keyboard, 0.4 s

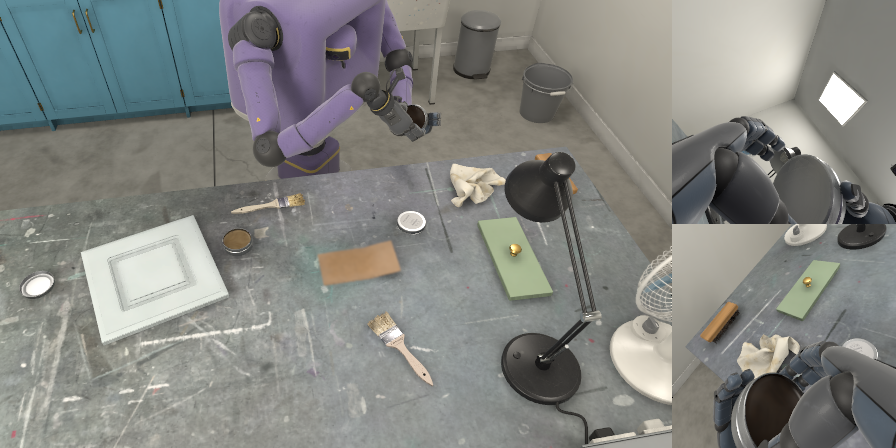R 201 886 1224, 43 54 73, 45 57 -69, 69, tips 17 -3 106, 26 82 107, 7 82 107. L 218 912 1256, -39 -53 -76, -92 24 31, 83, tips 17 15 102, 26 -96 105, 7 -96 105. Camera 2010, 0 73 69, 100 1 0

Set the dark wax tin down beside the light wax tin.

R> a26 f10 s21 k4 q3 j1 x15 L> d39 f21 w56 i4 q3 l1
